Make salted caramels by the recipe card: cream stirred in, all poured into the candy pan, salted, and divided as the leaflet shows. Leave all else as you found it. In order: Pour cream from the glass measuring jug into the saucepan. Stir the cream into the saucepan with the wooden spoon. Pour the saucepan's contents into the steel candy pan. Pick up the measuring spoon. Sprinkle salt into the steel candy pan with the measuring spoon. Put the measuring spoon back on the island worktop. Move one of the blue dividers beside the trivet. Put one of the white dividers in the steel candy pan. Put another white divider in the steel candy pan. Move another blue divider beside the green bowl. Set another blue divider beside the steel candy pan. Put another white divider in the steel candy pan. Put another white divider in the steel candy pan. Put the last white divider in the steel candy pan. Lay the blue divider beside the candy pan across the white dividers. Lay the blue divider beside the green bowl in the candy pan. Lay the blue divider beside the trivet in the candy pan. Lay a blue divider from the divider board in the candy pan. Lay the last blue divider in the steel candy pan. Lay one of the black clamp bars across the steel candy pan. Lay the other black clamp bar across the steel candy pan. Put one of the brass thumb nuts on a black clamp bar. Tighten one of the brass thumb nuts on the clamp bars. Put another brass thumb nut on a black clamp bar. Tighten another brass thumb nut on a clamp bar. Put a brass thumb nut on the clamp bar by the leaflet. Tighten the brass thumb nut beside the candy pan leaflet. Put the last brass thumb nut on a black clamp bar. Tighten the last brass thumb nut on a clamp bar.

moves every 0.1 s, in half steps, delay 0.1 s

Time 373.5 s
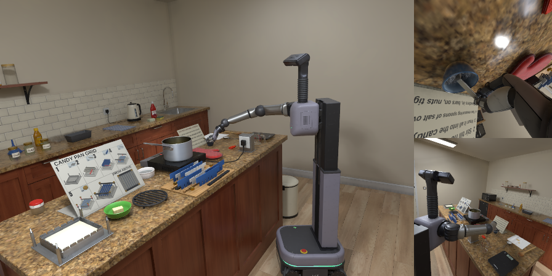C515 R489649800409530529499568426000t512534604i519541605m506543605r492536547e599598801

R502502484541494494500
R502500484541496492500
R500500484541496488500
R499498486544498485500
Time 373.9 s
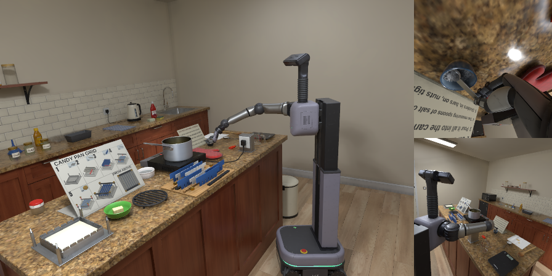C515 R489650797409526532504584445000t512534604i519541605m506543605r492536547e596592799

R497498488546498483500
R497496488546498483500
R497496488546498483500
R499496490546498481500e477500453
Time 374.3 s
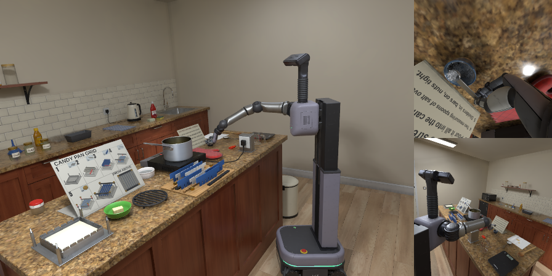C515 R488650795411525538514595471000t512534604i519541605m506543605r492536547e591588791

R501496494546500481500
R502496496544500481500
R500492496542500482500
R501480494523500490500
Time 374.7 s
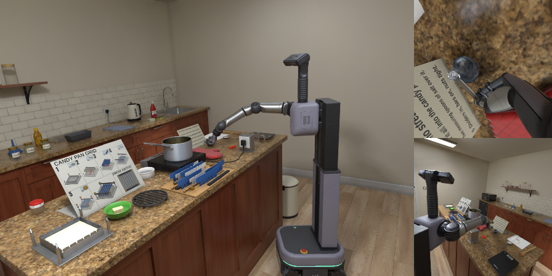C515 R488650795413524544526597498000t512534604i519541605m506543605r492536547e586588782

R501470494500500502500
R502460496481500512500
R502462498472500517500
R500468498474500513500
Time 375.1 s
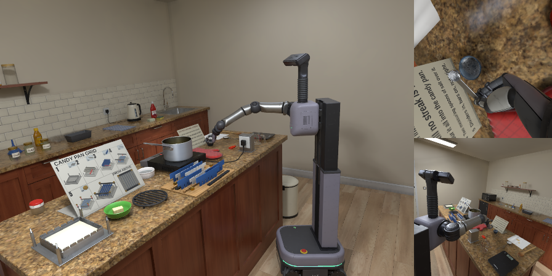C515 R488646794414523545527596504000t512534604i519541605m506543605r492536547e586586781

R500480496483500508500
hold
hold
hold
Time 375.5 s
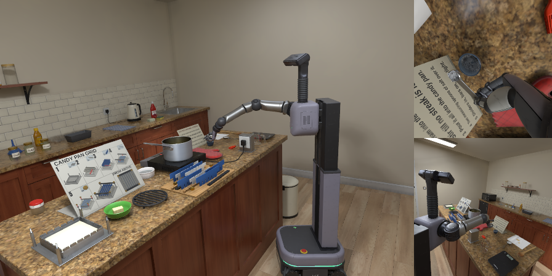C515 R488642794412522543521597492000t512534604i519541605m506543605r492536547e588583785

R502496498
hold
hold
hold
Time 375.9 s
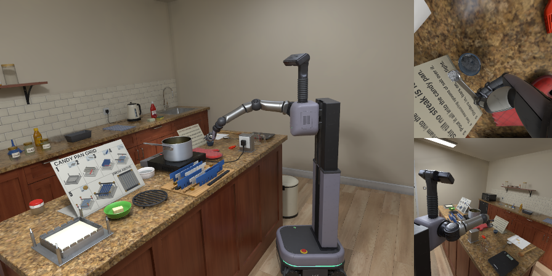C515 R488642794412522542521597492000t512534604i519541605m506543605r492536547e588583785

R502492500481502508500t507532481i495483491
R504488502460504514500
R505484507448506519500e532508556
R505482507444506520500i494482490
